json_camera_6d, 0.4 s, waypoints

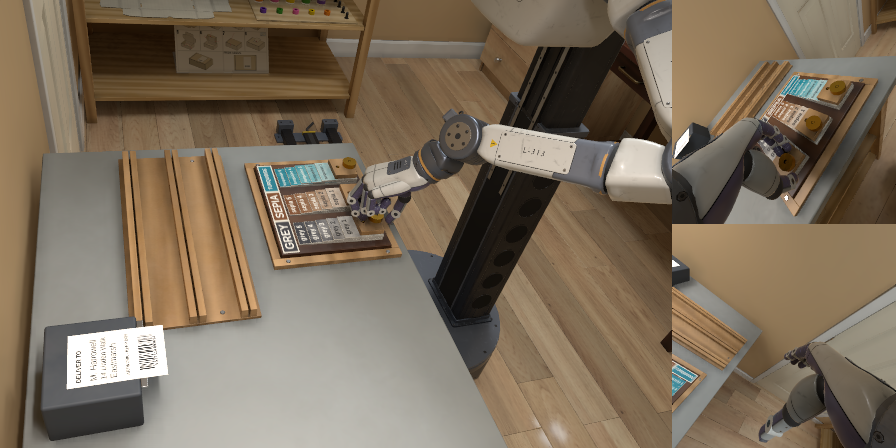R -109 -470 1042, -17 73 67, -94 8 -33, 96, tips 15 -12 123, 21 106 124, 4 106 125, -13 107 122, -28 104 102. L 72 -18 1062, -16 73 67, 98 21 0, 32, tips 15 -23 125, 24 -70 125, 6 -70 125, -10 -40 66, -22 -40 59. Camera 731, 17 -73 -67
{"right": {"position": [-0.109, -0.470, 1.042], "rotation": [0.294, 0.683, -0.669, -0.941, 0.083, -0.329], "gripper": 0.096, "thumb": [0.015, -0.012, 0.123], "index": [0.021, 0.106, 0.124], "middle": [0.004, 0.106, 0.125], "ring": [-0.013, 0.107, 0.122], "little": [-0.028, 0.104, 0.102]}, "left": {"position": [0.072, -0.018, 1.062], "rotation": [0.144, -0.653, 0.744, 0.977, 0.213, -0.002], "gripper": 0.032, "thumb": [0.015, -0.023, 0.125], "index": [0.024, -0.070, 0.125], "middle": [0.006, -0.070, 0.125], "ring": [-0.010, -0.040, 0.066], "little": [-0.022, -0.040, 0.059]}}

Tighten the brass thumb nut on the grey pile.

{"right": {"position": [-0.109, -0.470, 1.042], "rotation": [0.294, 0.683, -0.668, -0.941, 0.083, -0.329], "gripper": 0.096, "thumb": [0.015, -0.012, 0.123], "index": [0.021, 0.106, 0.124], "middle": [0.004, 0.106, 0.125], "ring": [-0.013, 0.107, 0.122], "little": [-0.028, 0.104, 0.102]}, "left": {"position": [0.071, -0.018, 1.062], "rotation": [-0.575, -0.620, 0.533, 0.801, -0.295, 0.520], "gripper": 0.032, "thumb": [0.015, -0.023, 0.125], "index": [0.024, -0.070, 0.125], "middle": [0.006, -0.071, 0.125], "ring": [-0.010, -0.040, 0.066], "little": [-0.021, -0.039, 0.059]}}
